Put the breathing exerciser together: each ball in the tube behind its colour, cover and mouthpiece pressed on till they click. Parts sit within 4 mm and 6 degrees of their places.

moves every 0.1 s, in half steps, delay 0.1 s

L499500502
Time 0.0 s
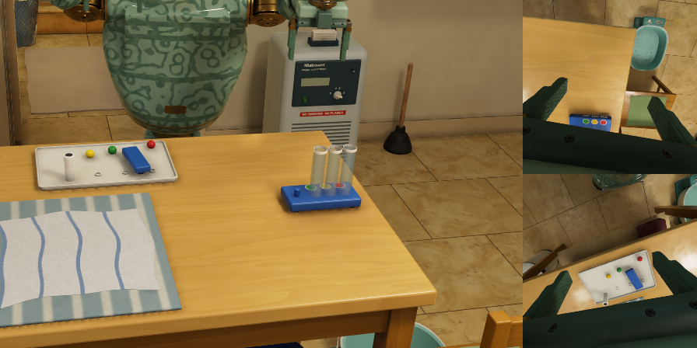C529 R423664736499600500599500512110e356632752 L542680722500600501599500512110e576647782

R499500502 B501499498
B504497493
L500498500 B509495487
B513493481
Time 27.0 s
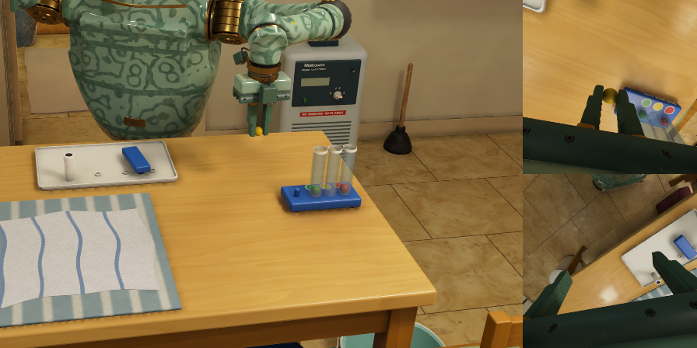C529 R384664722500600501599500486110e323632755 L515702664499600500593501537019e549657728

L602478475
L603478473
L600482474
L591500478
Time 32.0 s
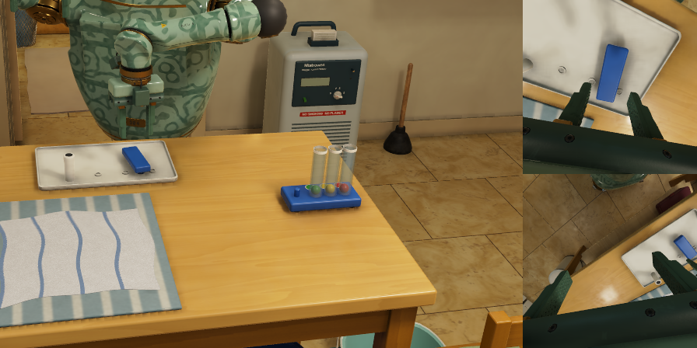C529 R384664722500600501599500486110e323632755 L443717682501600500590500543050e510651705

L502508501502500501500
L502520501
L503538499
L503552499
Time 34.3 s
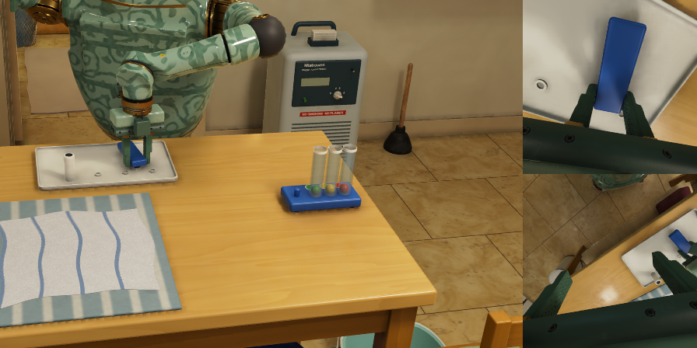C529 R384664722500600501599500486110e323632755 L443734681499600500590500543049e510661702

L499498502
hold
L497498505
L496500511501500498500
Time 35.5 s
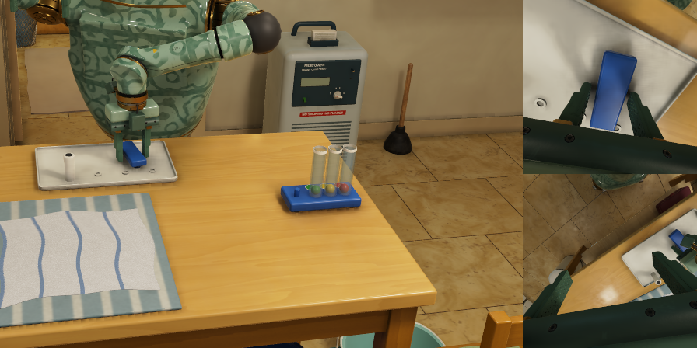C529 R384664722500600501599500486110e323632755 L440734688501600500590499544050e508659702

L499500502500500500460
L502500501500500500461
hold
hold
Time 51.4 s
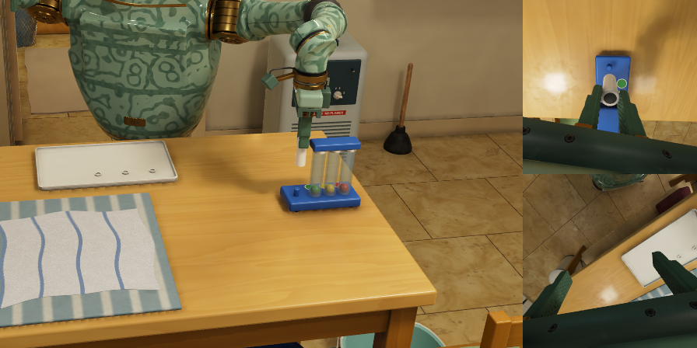C529 R384664723500600501599500486110e323632755 L533701651500600500495500600022e543654722

hold
hold
L499498502
hold
L499498502
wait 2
L500512500
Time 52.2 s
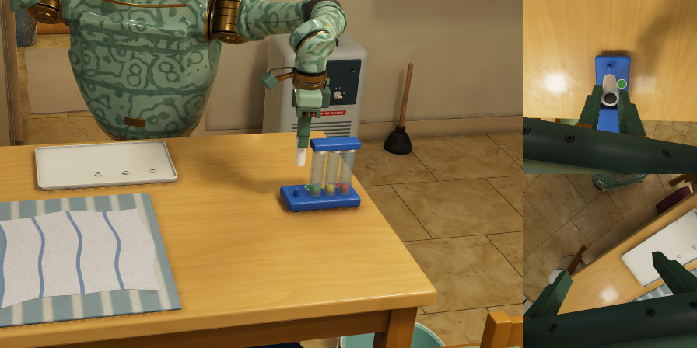C529 R384664722500600501599500486110e323632755 L532701651500600500495500600022e543654722

L498526499499500502500
L498542499
L500550500
L500550500
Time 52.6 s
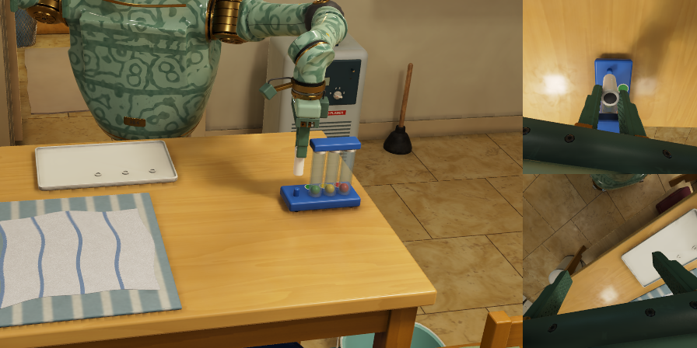C529 R384664722500600501599500486110e323632755 L532709651499600500495500600022e544657722

L499542502
L499532502
L500526500
L500522500
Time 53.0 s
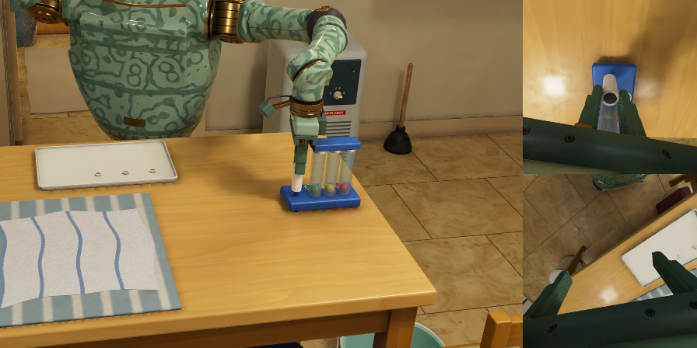C529 R384664723500600501599500486110e323632755 L532717651499600500495500600022e545661722

L500524500
L500526500
L500528500
L500524500
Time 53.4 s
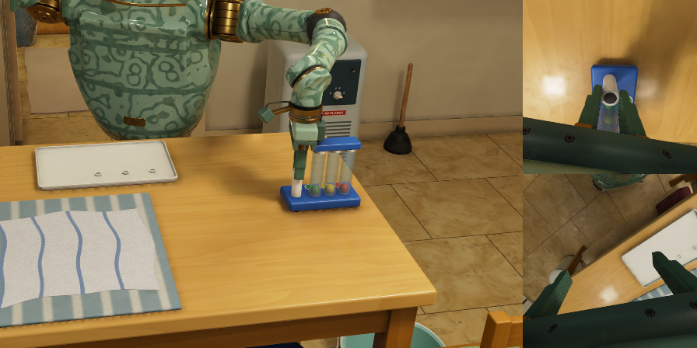C529 R384664723500600500599500486110e323632755 L532719651500600499495501600022e546662722

L502522501
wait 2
L500514500
L499506502
L499498502
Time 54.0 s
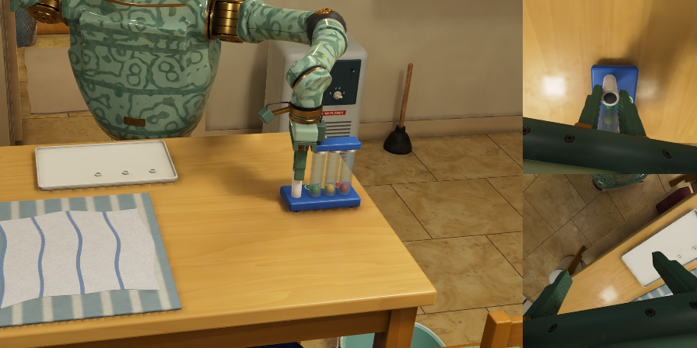C529 R384664723500600501599500486110e323632755 L532719651500600500495500600022e546662722

L499490502500500500500
hold
L497490501
hold
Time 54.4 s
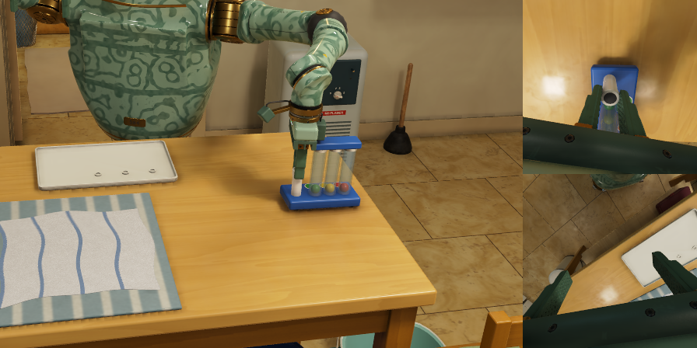C529 R384664723500600501599500486110e323632755 L532718651499600500495500600022e546661722

hold
hold
L501502503
L501508503
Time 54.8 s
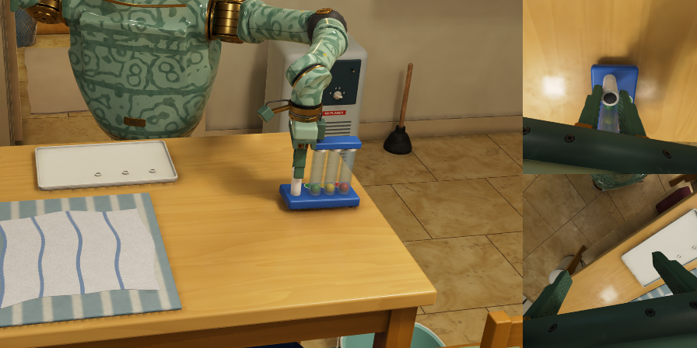C529 R384664722500600501599500486110e323631755 L532718651499600499495501600022e546661722

hold
L502502501500500500516
hold
hold
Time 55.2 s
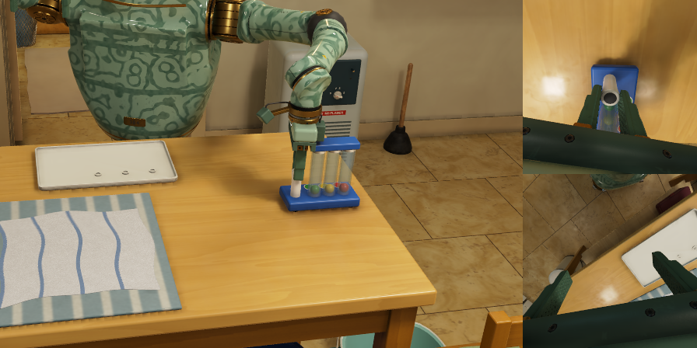C529 R384664723500600501599500486110e323632755 L532719651499600500495500600038e546662722

hold
L500496500
L499486502
L498472503
L498450508
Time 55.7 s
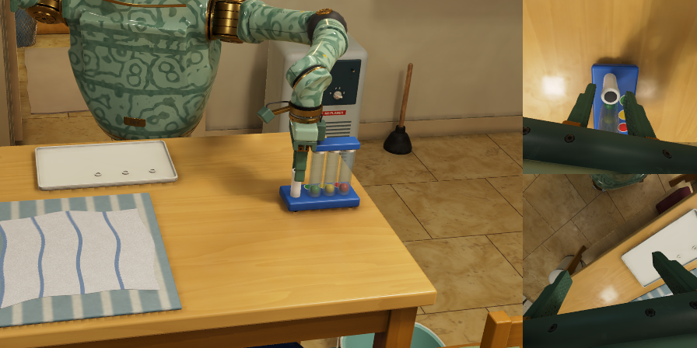C529 R384664722500600501599500486110e323632755 L532718651500600500495500600038e546661722

L495428513
L492414526
L490412538
L487420548
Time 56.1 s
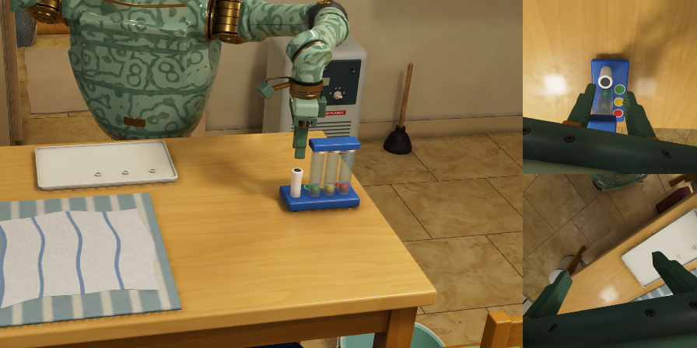C529 R384664722500600501599500486110e323632755 L531702655499600499495501600038e547654726

L486432549
L490454538
L493472524
L496488511
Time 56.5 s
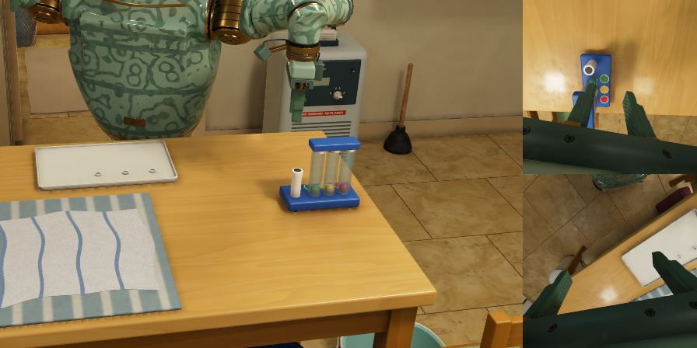C529 R384664723500600501599500486110e323632755 L528690663500600499495501600038e549650731

hold
hold
hold
hold
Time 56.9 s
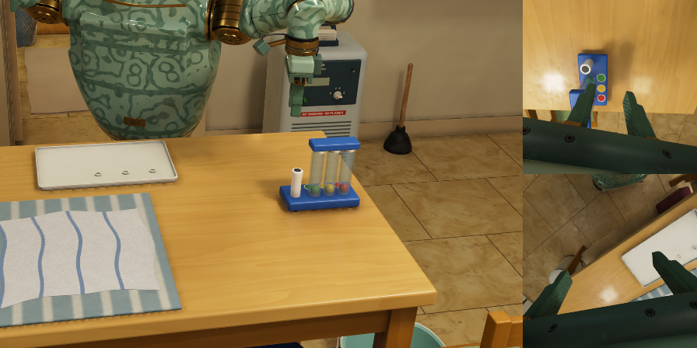C529 R384664722500600501599500486110e323632755 L528688664499600499495501600038e549649731

hold
hold
hold
hold
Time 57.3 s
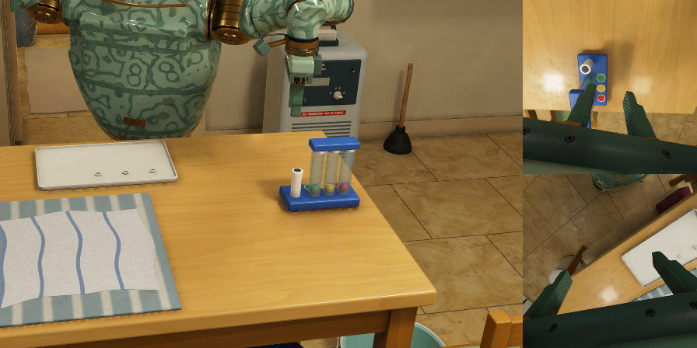C529 R384664722500600501599500486110e323632755 L528688664499600500495500600038e549649731

hold
hold
hold
hold
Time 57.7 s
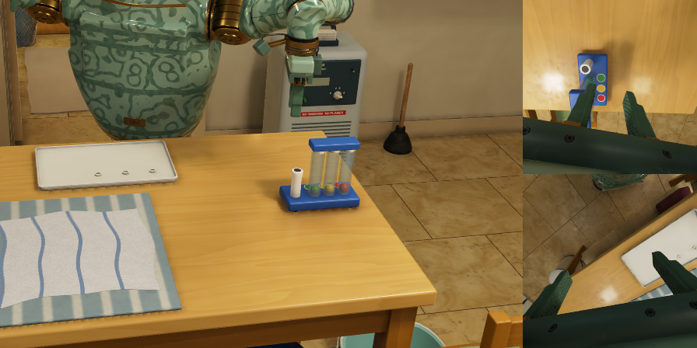C529 R384664722500600501599500486110e323632755 L528688664499600500495500600038e549649731

done
